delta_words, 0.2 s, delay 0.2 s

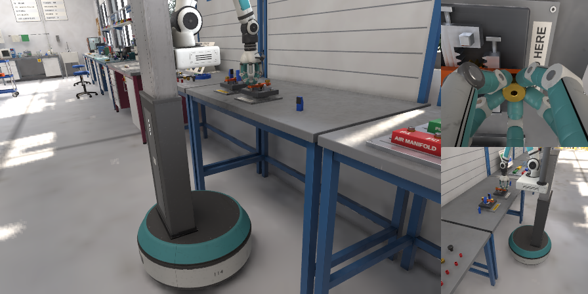R 140 234 1520, 0 100 0, -91 0 41, 19, tips 0 -18 146, 17 -6 146, 10 14 146, -9 14 146, -17 -5 146. Base. Camera 1150, -2 35 93, 100 6 0

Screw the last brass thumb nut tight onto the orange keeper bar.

R right 0 cw 50 close 16t500517489i476509483m485481484r513478483l526508483 B500500500
